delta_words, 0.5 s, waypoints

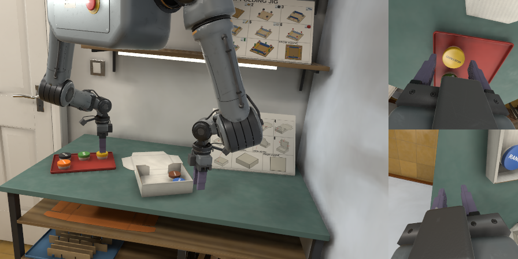R 59 508 982, 0 100 0, -30 0 95, 34. L -398 543 1352, 0 100 0, 30 0 -95, 70. Base. Camera 603, 2 30 96, 100 -8 0

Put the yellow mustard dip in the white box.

R right 0 L left 1 down 28 near 1 tipaway 0 close 8 B500500500
